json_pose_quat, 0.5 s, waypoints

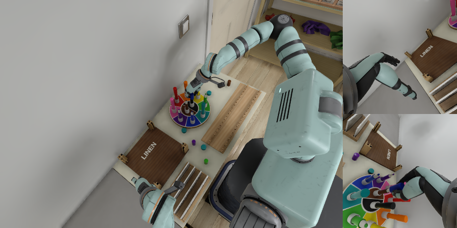R 511 -111 937, 12 -7 -99, 50 87 0, 6, tips 13 27 104, 13 54 105, 6 37 55. L 397 329 1006, 0 0 -100, -100 0 0, 81, tips 13 10 103, 18 -89 104, 3 -90 105. Base. Camera 223 294 1684, 37 -32 -87, -80 -59 -12
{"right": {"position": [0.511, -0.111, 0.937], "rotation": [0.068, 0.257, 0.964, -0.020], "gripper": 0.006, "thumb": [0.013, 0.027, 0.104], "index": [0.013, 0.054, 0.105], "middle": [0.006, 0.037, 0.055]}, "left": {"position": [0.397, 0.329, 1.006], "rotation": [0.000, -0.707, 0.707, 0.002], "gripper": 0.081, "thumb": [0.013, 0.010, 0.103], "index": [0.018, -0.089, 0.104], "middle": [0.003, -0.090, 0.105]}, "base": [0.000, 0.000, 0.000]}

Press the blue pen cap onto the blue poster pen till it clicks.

{"right": {"position": [0.482, -0.063, 0.912], "rotation": [0.065, 0.257, 0.964, -0.018], "gripper": 0.000, "thumb": [0.013, 0.034, 0.103], "index": [0.014, 0.048, 0.103], "middle": [0.006, 0.038, 0.055]}, "left": {"position": [0.397, 0.329, 1.005]}}
